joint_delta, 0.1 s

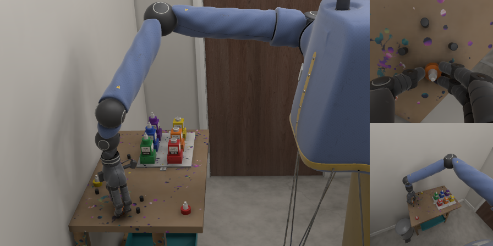R joints 101 -1 -120 82 -61 15 51, 779 169 26, 0 0 -100, -54 84 0, 24, tips 0 -23 175, 15 23 177, -15 23 177. Torso joints 723. Base. Camera 412 1325 946, 9 -88 -46, -100 -7 -6

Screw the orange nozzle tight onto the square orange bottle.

R516512500523502505464485t500514495i500488496m500489497 B500500500
